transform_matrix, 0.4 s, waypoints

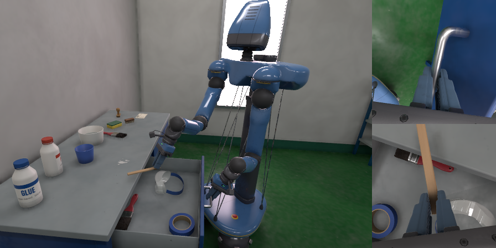R 661 170 203, 47 -1 -88, -1 -100 0, 14. L 440 321 50, 43 -26 -86, 74 -45 51, 12. Camera 940 1012 747, -43 -83 -35, -90 44 3
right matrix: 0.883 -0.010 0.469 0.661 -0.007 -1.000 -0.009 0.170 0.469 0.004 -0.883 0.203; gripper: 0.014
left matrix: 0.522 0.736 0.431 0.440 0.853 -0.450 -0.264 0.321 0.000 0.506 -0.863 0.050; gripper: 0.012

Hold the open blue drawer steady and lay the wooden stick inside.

right matrix: 0.827 0.356 0.435 0.620 0.315 -0.934 0.166 0.235 0.466 0.000 -0.885 0.174; gripper: 0.000
left matrix: 0.512 0.745 0.427 0.440 0.859 -0.442 -0.257 0.321 -0.003 0.499 -0.867 0.049; gripper: 0.000
